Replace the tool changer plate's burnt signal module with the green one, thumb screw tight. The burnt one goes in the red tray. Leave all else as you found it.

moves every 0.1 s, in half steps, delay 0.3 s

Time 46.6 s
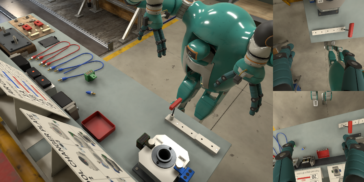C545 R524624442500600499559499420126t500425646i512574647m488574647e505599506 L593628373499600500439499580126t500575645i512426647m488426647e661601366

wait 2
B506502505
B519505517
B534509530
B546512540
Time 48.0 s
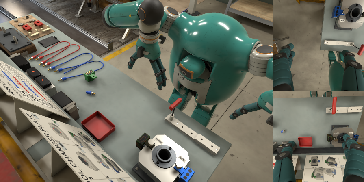C545 R517624391500600500575500434126t500425646i512574647m488574647e486599453 L599628338499600500424499565126t500575645i512426647m488426647e667601348

R496504505500508500500t500508500i500492500m500492500e495492512 L491502505500508500500t500492500i500509500m500509500 B501500501
R486516501500518500500t500512500i500488500m500488500e491484521 L476508501500518500500t500488500i500512500m500512500e485492496
R481520505500526500500t500511500i500489500m500489500e487484528 L462512502500526500500t500489500i500511500m500511500e474492494
R478520513500532500500t500508499i500490499m500490499e486482532 L458508512500532500500t500492500i500511500m500511500e469494490
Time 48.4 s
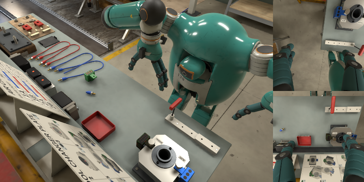C545 R518623392500600499575499434126t500425646i512573647m488573647e485599449 L600627339499600500424499565126t500575646i512426647m488426647e668601346

R480520517500534500500t500507500i500489500m500489500e489480535 L457506517500534500500t500493500i500511500m500511500e463492488
R479526516501536498500t500506500i500489500m500489500e487486534 L456512512500534500500t500494500i500511500m500511500e462496489
R477524512500536500500t500506500i500488500m500488500e487492531 L454512508500536500500t500494500i500511500m500511500e462494492
R475528511500536500500t500507500i500491500m500491500 L453514510500536500500t500493500i500511500m500511500e461496491
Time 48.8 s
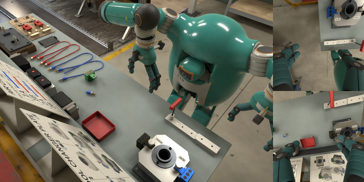C545 R513628392500600499560500420101t500440646i512558647m488558647e482596454 L592630340499600500439499579101t500561646i512442647m488442647e663599345

R477524512500536500500t500508500i500496500m500496500 L453510513499536502500t500492500i500511500m500511500e461492494
R477524515500536500500t500508500i500497500m500497500 L453510513500536500500t500492500i500511500m500511500e460498492
R478524513500534500500t500501500i500496500m500496500 L454510511500536500500t500491500i500512500m500512500
R477524512500536500500t500515499i500484498m500484498 L454512511500536500500t500491500i500512500m500512500e455500494
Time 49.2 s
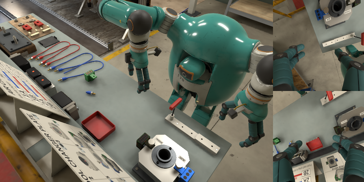C545 R509634395500600500537500407080t500448646i512545647m488545647e479594460 L582632342499600500462500592079t500553646i512456647m488456647e655598342

R478526513500536500500t500503500i500499500m500499500 L454512511500536500500t500491500i500505500m500505500e460494498
R477524515500536500500t500504500i500499500m500499500 L454510511500536500500t500489500i500506500m500506500e457496498
R477524515500536500500t500497500i500507501m500507501 L453510513499536502500t500488499e456504497
R476528514500536500500 L451514511500536500500t500496499i500505499m500505499e453506497
